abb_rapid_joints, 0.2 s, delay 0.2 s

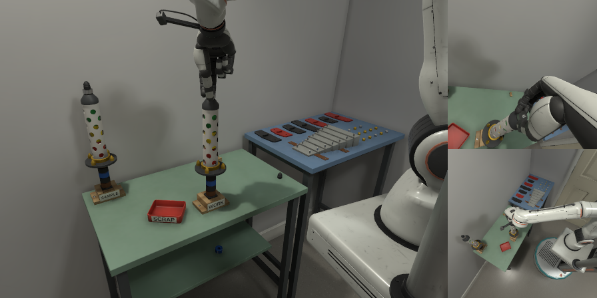R joints -39 8 99 -59 71 61, 576 278 1118, 2 0 -100, 91 -41 2, 15, tips 12 48 175, 33 77 175, 9 92 179, -14 61 79, -31 59 72. Torso joints 526. Base. Camera -230 553 1330, 84 -34 -42, -38 -93 0
MoveAbsJ [-39.3,8.0,99.1,-58.8,70.6,60.5], vmax, fine, tool0;
g_MoveTo 15.4;
Set_thumb [12.5,47.8,175.4];
Set_index [32.7,77.4,175.1];
Set_middle [8.8,91.6,178.9];
Set_ring [-14.1,60.9,79.4];
Set_little [-30.9,59.0,72.1];
Set_torso [525.6];
Set_base [0.0,0.0,0.0];

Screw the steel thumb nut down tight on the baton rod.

MoveAbsJ [-41.8,24.3,77.3,-72.6,111.9,75.1], vmax, fine, tool0;
g_MoveTo 0.0;
Set_thumb [27.3,82.8,162.3];
Set_index [30.9,70.8,173.3];
Set_middle [7.7,66.0,167.8];
Set_ring [-14.3,61.4,79.0];
Set_little [-30.3,58.8,72.6];
Set_base [-0.1,0.0,0.0];
